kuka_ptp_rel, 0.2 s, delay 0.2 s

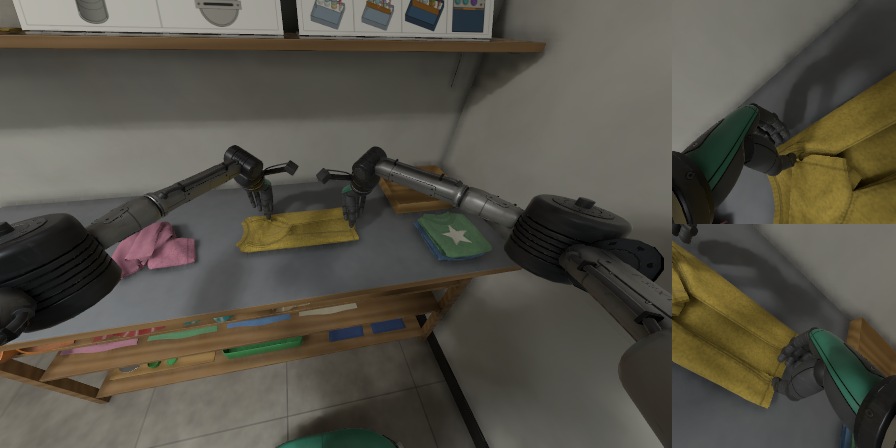R joints 82 30 -80 69 61 -67 41, 644 -139 835, -21 0 -98, 98 4 -21, 25, tips 15 26 124, 21 66 125, 4 67 125, -12 67 122, -28 69 109. L joints 85 14 -82 47 58 -61 41, 708 103 839, -11 0 -99, -99 -4 11, 25, tips 15 -27 125, 21 -67 125, 4 -67 125, -13 -67 122, -27 -69 109. Torso joints 226. Base. Head -9 34. Camera 151 -13 1282, 72 -12 -68, -15 -99 2

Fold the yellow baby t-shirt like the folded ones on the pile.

R: PTP_REL {A1 0.78, A2 1.59, A3 0.83, A4 2.76, A5 -0.76, A6 -0.50, A7 0.96}
R: GRIP(25.1)
L: PTP_REL {A1 1.02, A2 1.08, A3 0.61, A4 2.32, A5 -0.50, A6 -1.22, A7 0.80}
L: GRIP(25.6)
